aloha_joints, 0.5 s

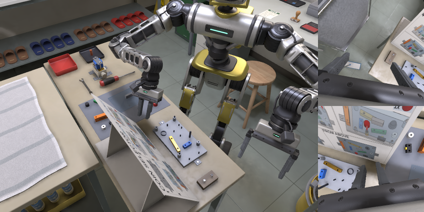R joints 60 40 -62 113 -129 95 60, 480 -150 89, 40 1 -91, 3 -100 0, 26. L joints 69 55 -52 97 -114 87 28, 551 300 181, 47 -5 -88, -11 -99 0, 110. Torso joints 365. Base. Camera 1008 202 803, -61 -33 -73, -47 88 0
[1.210, 0.955, -0.911, 1.699, -1.981, 1.519, 0.495, 1.00, 1.054, 0.692, -1.074, 1.980, -2.255, 1.654, 1.048, 0.24, 0.365, 0.000, 0.000, 0.000]

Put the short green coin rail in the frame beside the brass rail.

[1.210, 0.955, -0.911, 1.699, -1.981, 1.519, 0.495, 1.00, 1.012, 0.788, -1.023, 2.018, -2.293, 1.767, 1.320, 0.24, 0.365, 0.000, 0.000, 0.000]
